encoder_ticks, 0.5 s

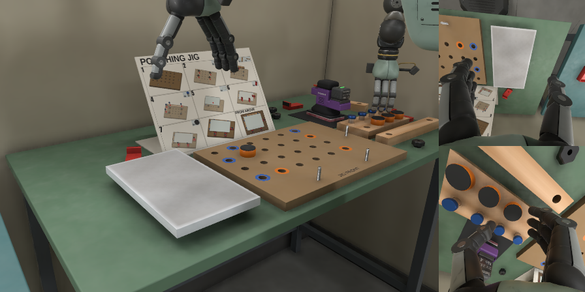R joints 97 70 -121 102 -65 -2 -9, 450 -443 98, 0 1 -100, -64 77 0, 57, tips 0 -38 145, 23 37 147, 0 37 147, -23 37 146. L joints 137 67 -127 134 -84 17 62, 379 331 301, -1 0 -100, 0 100 0, 126, tips 0 76 145, 23 -74 147, 0 -74 147, -23 -74 147. Torso joints 871. Base. Camera -186 701 405, 74 -56 -36, -60 -80 0
3155,2846,667,3206,1309,2021,1944,57,0,-38,145,23,37,147,0,37,147,-23,37,146,3612,2812,597,3570,1093,2245,2753,126,0,76,145,23,-74,147,0,-74,147,-23,-74,147,871,0,0,2048

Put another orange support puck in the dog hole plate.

3108,2833,659,3187,1360,2001,1931,57,0,-38,145,23,36,146,0,37,147,-23,36,146,3612,2812,597,3570,1093,2244,2752,126,0,76,145,23,-74,147,0,-74,147,-23,-74,147,871,0,0,2048
